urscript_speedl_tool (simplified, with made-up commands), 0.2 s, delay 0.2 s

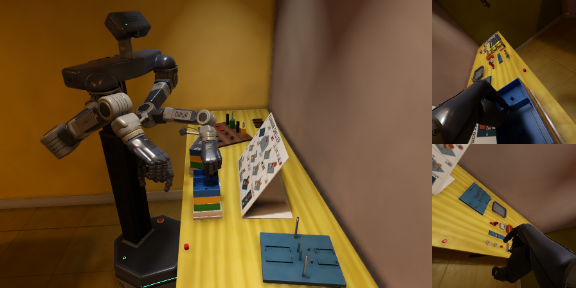R -178 459 646, -8 97 -22, 95 1 -32, 39, tips 15 9 124, 15 84 125, 6 43 74, -10 40 66, -22 39 60. L -44 643 956, 1 100 -8, -14 8 99, 0, tips 15 -38 125, 16 -52 126, 6 -45 64, -10 -42 57, -22 -41 52. Base. Camera 795, -1 46 89, 100 2 0

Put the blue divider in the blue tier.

right: speedl(in_tool([0.000, 0.000, 0.000, 0.00, 0.00, 0.00]), a=5)
right: rq_move(151)
right: set_thumb([0.000, 0.000, 0.000])
right: set_index([0.000, 0.000, 0.000])
right: set_middle([0.000, 0.000, 0.000])
right: set_ring([0.000, 0.000, 0.000])
right: set_little([0.000, 0.000, 0.000])
left: speedl(in_tool([-0.001, 0.004, 0.030, 0.00, 0.00, 0.00]), a=5)
left: rq_move(255)
left: set_thumb([0.000, 0.000, 0.000])
left: set_index([0.000, 0.000, 0.000])
left: set_middle([0.000, 0.000, 0.000])
left: set_ring([0.000, 0.000, 0.000])
left: set_little([0.000, 0.000, 0.000])
set_base([0.000, 0.000, 0.00])
